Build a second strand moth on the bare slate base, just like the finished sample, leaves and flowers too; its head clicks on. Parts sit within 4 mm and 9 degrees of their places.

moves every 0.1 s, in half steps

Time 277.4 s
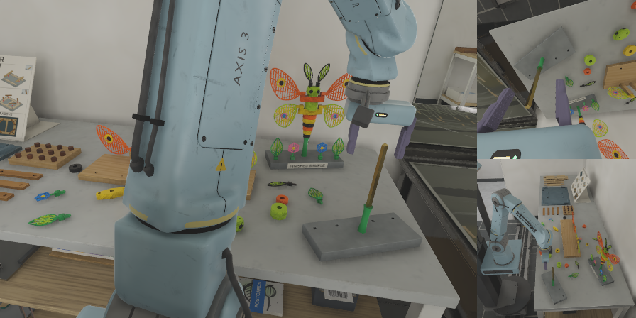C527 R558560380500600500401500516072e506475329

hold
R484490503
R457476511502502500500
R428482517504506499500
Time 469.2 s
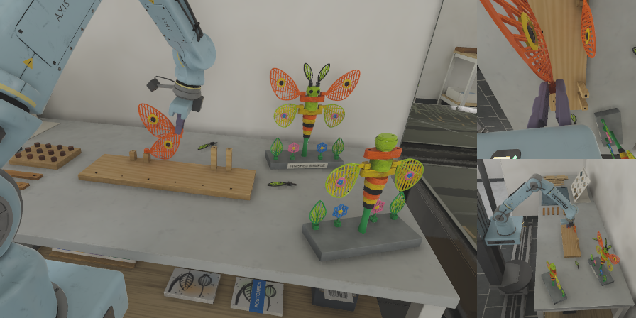C527 R467578443477597502506499600011e456479382

R612470438498490500500
R612468438498492500500
R608468439498492500500
R608468439498490502500
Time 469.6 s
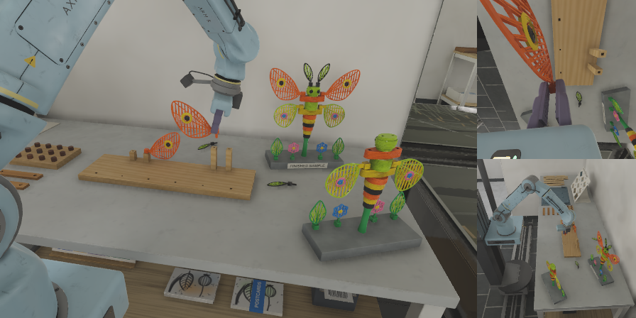C527 R494570428476597499498501600011e467476374

R609468436500490502500
R611468436500490500500
R610468438498490500500
R606470441498492500500
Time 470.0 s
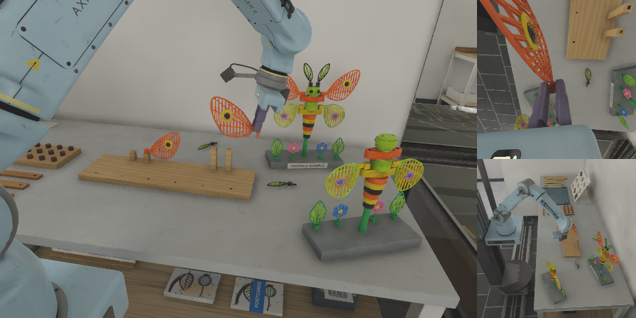C527 R518563414476597497491501600011e479476366

R610470438498492500500
R609466436500492500500
R608468439500492500500
R608470439498492500500
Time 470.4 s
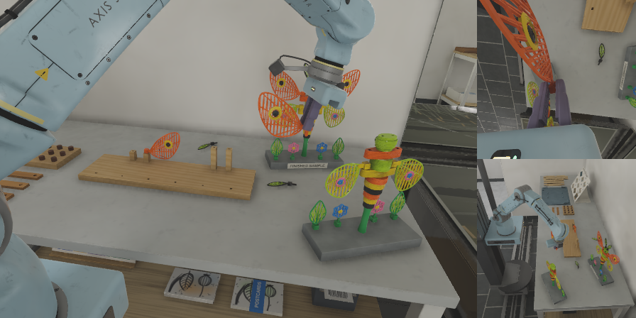C527 R543556400476597495484501599011e490480360

R610472438498494500500
R602480442500494500500
R586496450
R564512462500498500500
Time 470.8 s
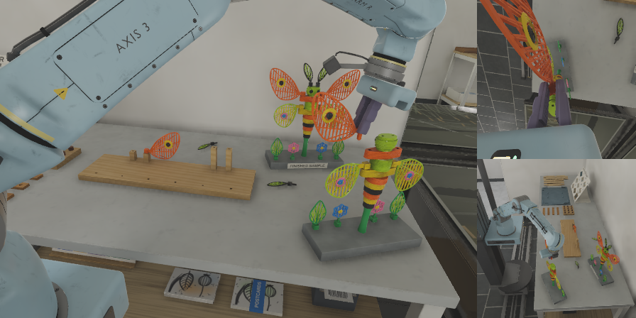C527 R561552389476597494481502598011e504489355

R535512481500498500500
hold
hold
hold
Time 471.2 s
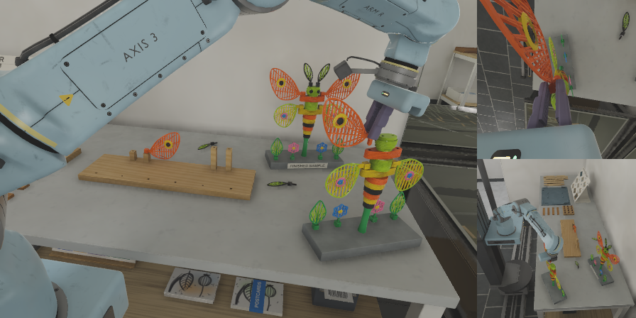C527 R566554387476597494480501598011e507492354

R505502503498500502500
R509502506
R507506505
R502508500
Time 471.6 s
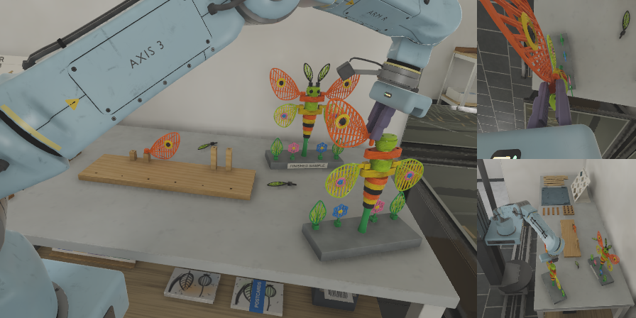C527 R567555388474596493480502598011e508495355

R500508500
R500510500
R500512500
R500514500
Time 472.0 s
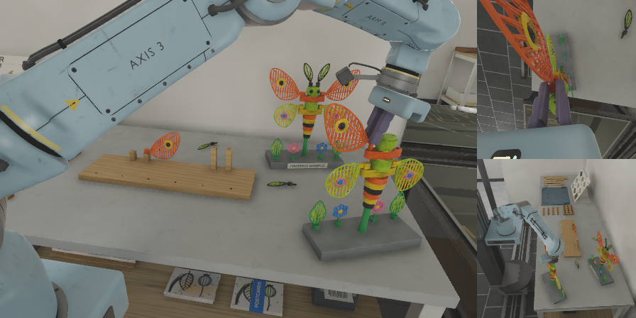C527 R567557388475596493480502598011e509496355

hold
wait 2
R500500500
hold
R500504500502498498500
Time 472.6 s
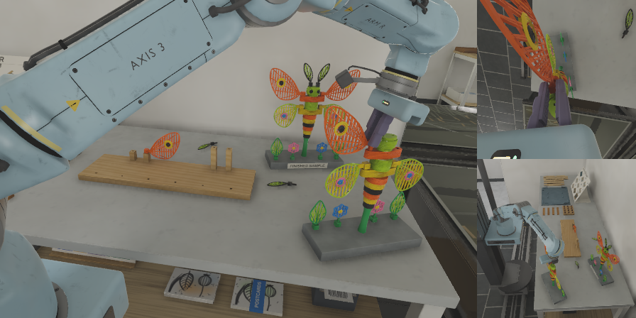C527 R567558388475596493480502598011e509496355

R500508500503496493500
R498508498503496493500
R498506500501498496506
R500504500
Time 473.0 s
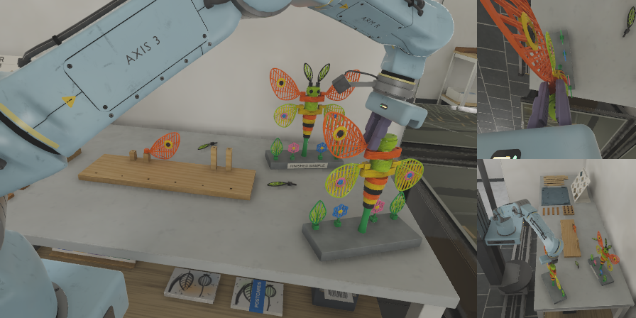C527 R567560388479598494478501597011e507493355

hold
R500500500502500500500
hold
R500498502
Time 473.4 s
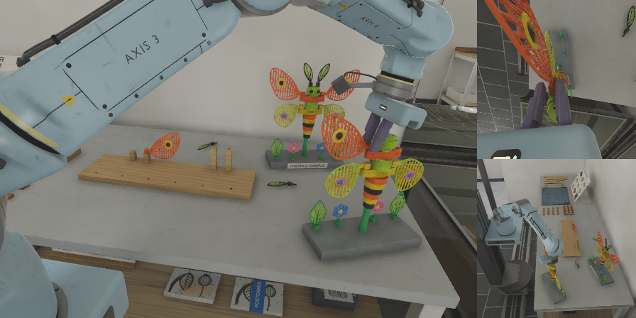C527 R567560388479598495478501597017e507493355

R501494504
R501482504
R500468502
R502458502
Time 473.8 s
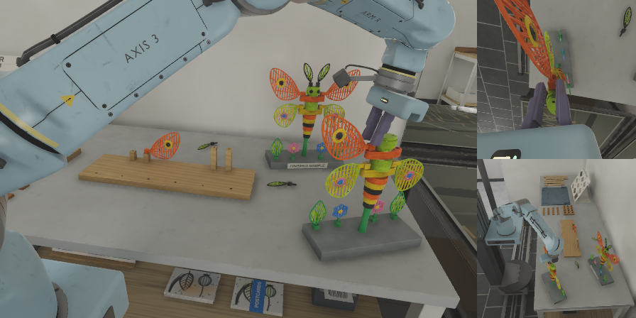C527 R567556388479598495478501598017e507493355

R502456502
R502470502
R500490500
hold
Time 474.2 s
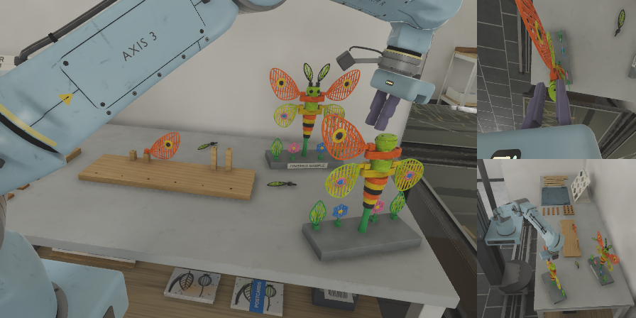C527 R568549389479598495478501597017e507492354

R500500500
R496496503
R483484518
R467472536500502498500
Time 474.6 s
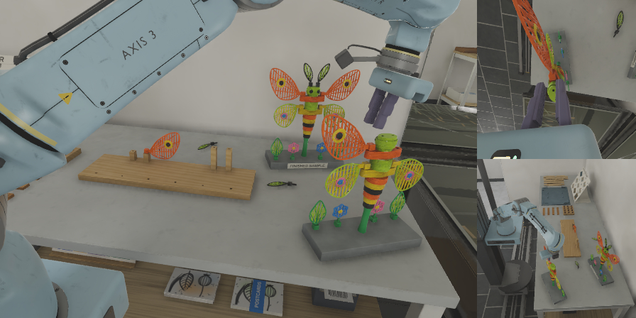C527 R566548390479598495478501597017e505491355

R445484558500504498500
R428504574500504498503e459474527
R420518586500506498500
R413524592501508496500
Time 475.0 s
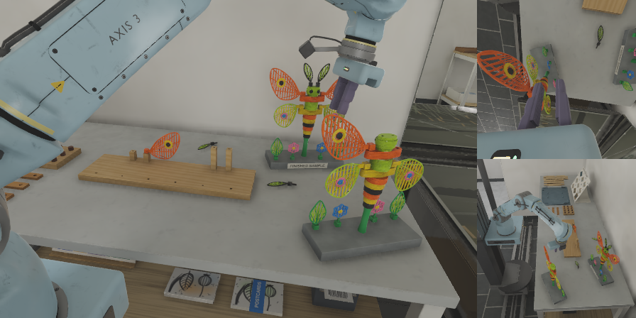C527 R552548405480598495481501598020e497486361

R410528596501510496500
R409528594501510496500
R415528591501510496500
R413526592501510496500
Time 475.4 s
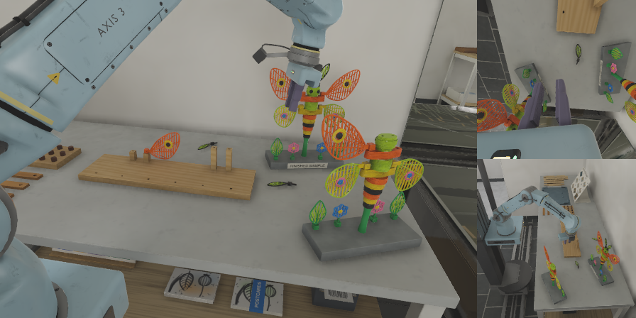C527 R532554426484599497489501599020e485485371

R409528592501510496500
R408528590501510496500
R407528583501512496500
R397530574501512496500
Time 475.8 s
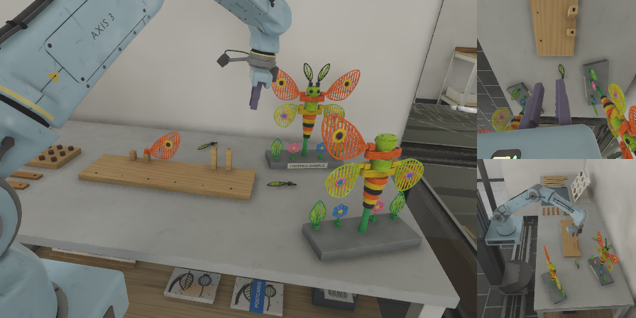C527 R515559443486599498496501600020e475488382

R388532560501510496500
R385532544501510494500
R380530533501510494500
R375532528501510496500
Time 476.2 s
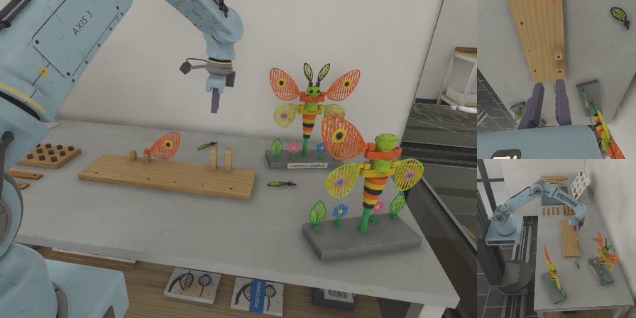C527 R486567456491600500505501600020e459487388

R377534526501510496500
R377534526499510496500
R377534526499508496500
R380540523500508498500
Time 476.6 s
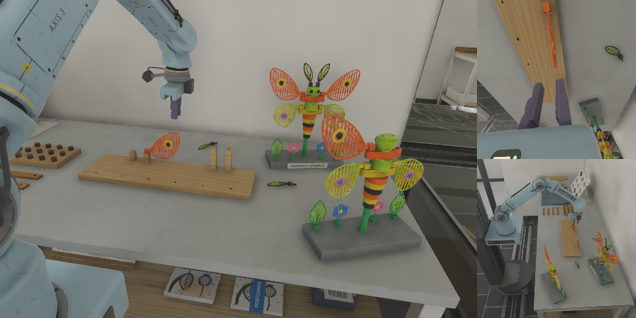C527 R459575462494600500512500599020e443488392

R392560520500506498500
R411578516500504498500e455540528
R443582512e475542528
R473572506e488538523
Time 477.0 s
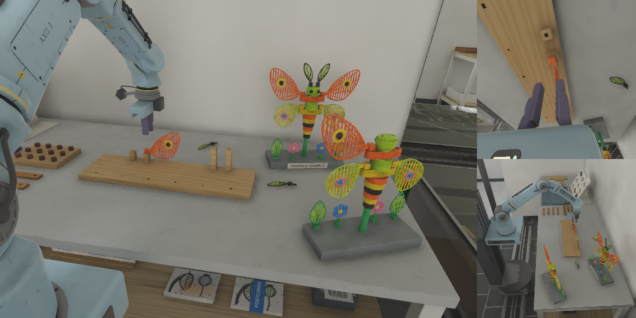C527 R440590466496600500516501599020e432496398

R490544502502500500500
R498514500
hold
hold
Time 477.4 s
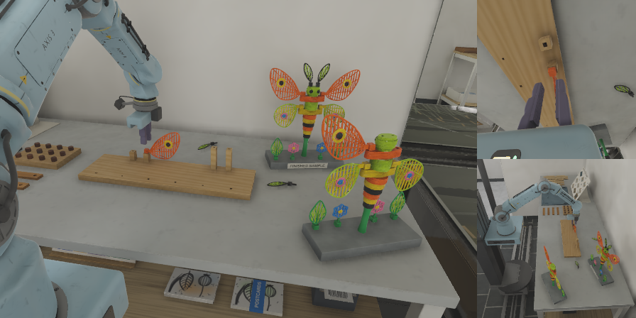C527 R439596466496600501516500599020e432498400

R500520500500498500500
R498538500500496502500
R498542500
R500532500500500500495
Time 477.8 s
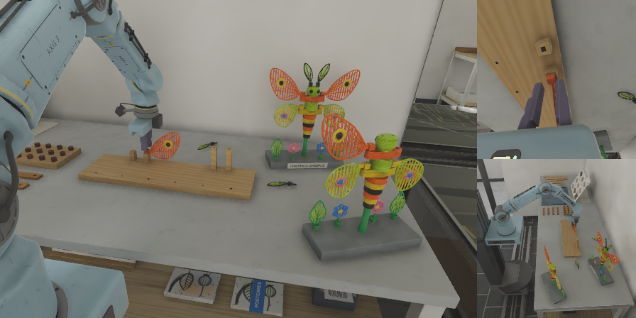C527 R439602466495600501514500599020e432502401

R497518496
R497506496
R499500496
hold
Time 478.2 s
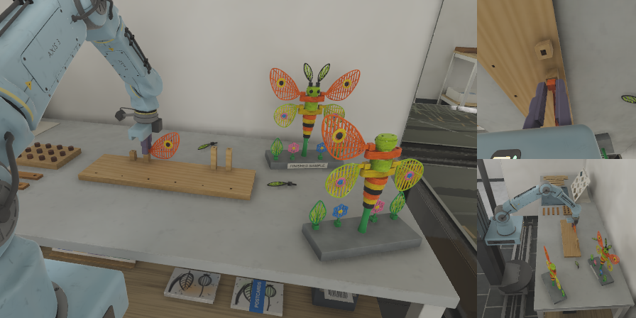C527 R438604466495600501515500599015e432503402

hold
R500500498498498500495
hold
R500500498500500500500
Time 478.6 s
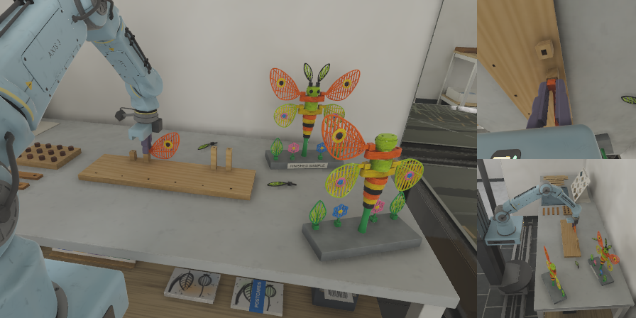C527 R438604465495600501514500599012e432503402

R500500498500500500497
hold
hold
hold
R500494500
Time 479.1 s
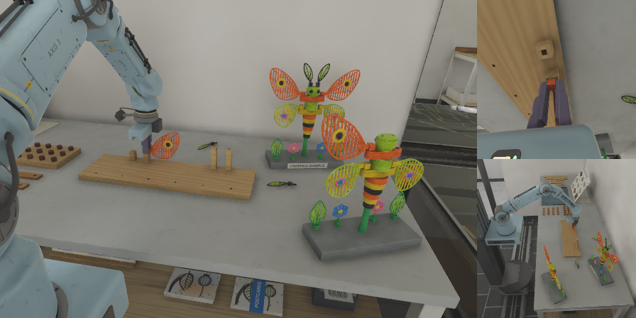C527 R438604465495600501514500599011e432503402

R500486498
R500476500
R500470500
R500478500
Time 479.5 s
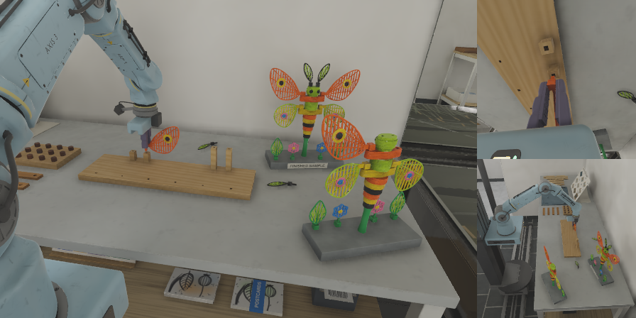C527 R438599465495600501514500599011e432500401

hold
hold
R502466500
R502426500
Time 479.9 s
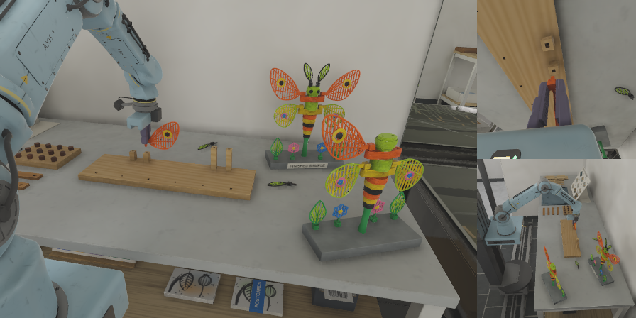C527 R438596465495600500514500599011e432498399

R500396500
R500380502
R500370502
R506372499
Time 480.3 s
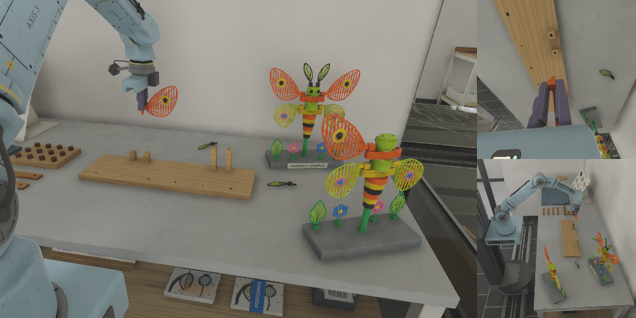C527 R439567465495600501514500599011e431487392

R528384496
R558400492500498500500
R589432488500494500500
R611466483500494498500
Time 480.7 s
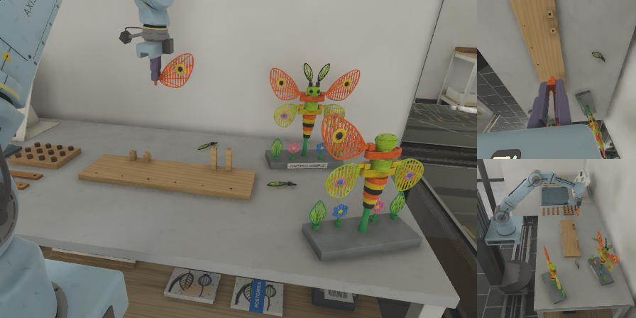C527 R453548463495600501511500599011e437480386

R625488480498494498500
R627498480498492500500
R629502479500492498500
R629502479500492498500
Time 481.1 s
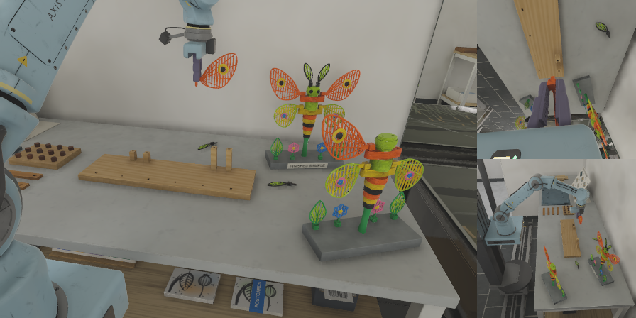C527 R481547458496600500506501600011e451481385

R627500480500490498500
R628502478500490498500
R625500470500492500500
R622500460500492498500
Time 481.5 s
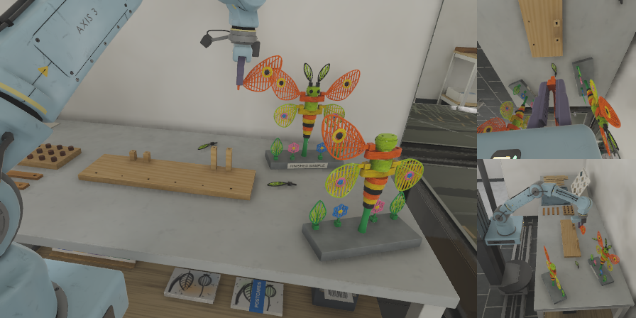C527 R506547454497600499499501600011e466487385

R615500445500490498500
R611502434500490498500
R605500423500490498500
R597500418500490498500
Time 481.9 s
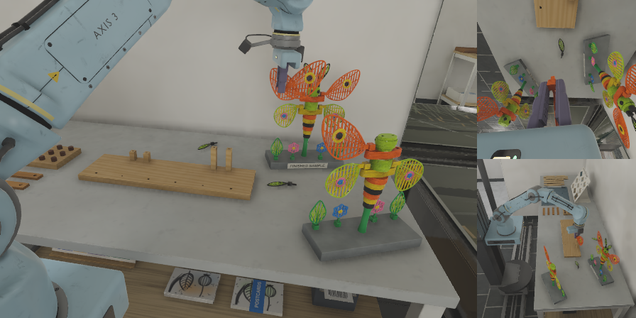C527 R533548437498600499491501600011e479488379

R599498414500492498500
R598500412500492498500
R596502413500492500500
R596500413500492500500
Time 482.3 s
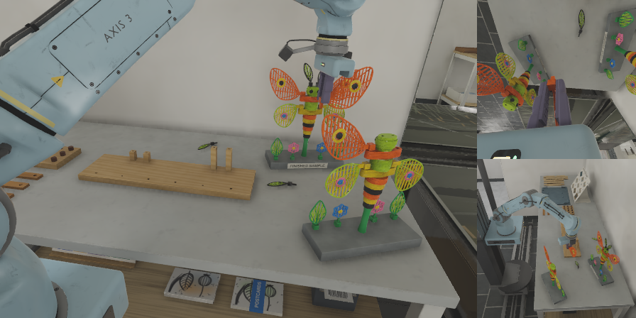C527 R555548418499600499484501599011e491488370

R599500414500492498500
R597500417500492498500
R595506415500494498500
R591514418500494498500
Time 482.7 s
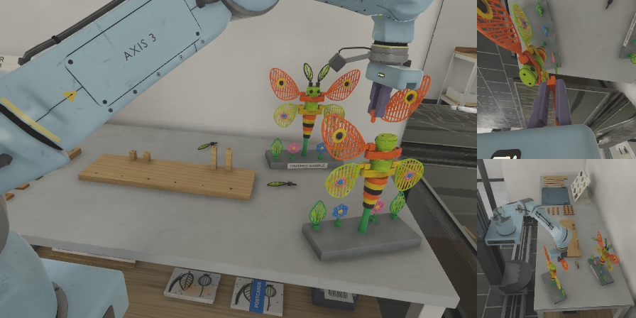C527 R576548399500600498479502598011e504494361

R571528436
R550540455
R524528479
R507510494
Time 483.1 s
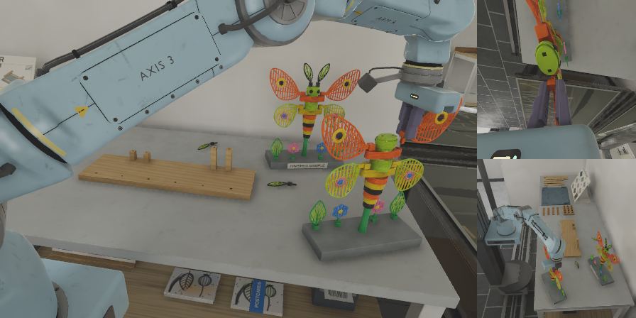C527 R585555391500600498478502597011e512501356

hold
hold
R496498499
R490496500
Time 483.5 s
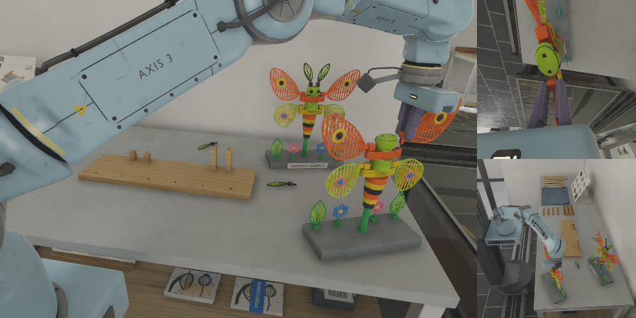C527 R585555391500600498478502597011e512501356

R492500502
R496508501
R500510502
R500508500
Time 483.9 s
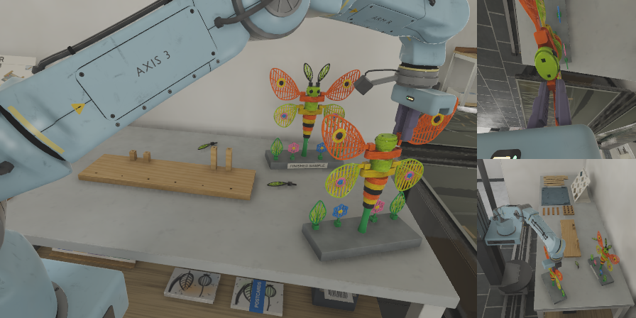C527 R584556391500600498478502597011e511500357

R500512500
R500514500
hold
hold
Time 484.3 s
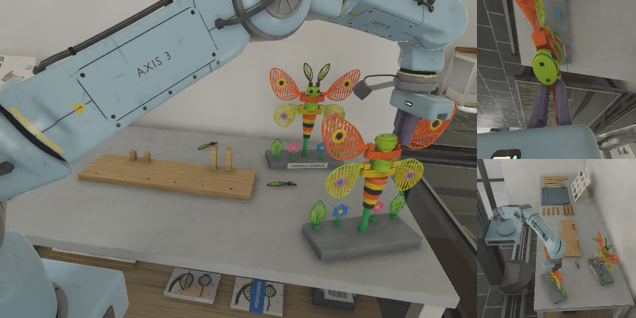C527 R584558391500600498478502597011e511500357

hold
R500504500499500504500
R500510500500498508500
R500512500500498508500
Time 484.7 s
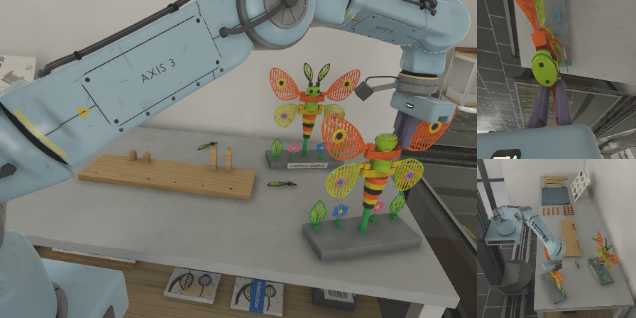C527 R584559391497600498477501597011e512502357

R500506500499500504506
R498504500498500502500
hold
hold
hold
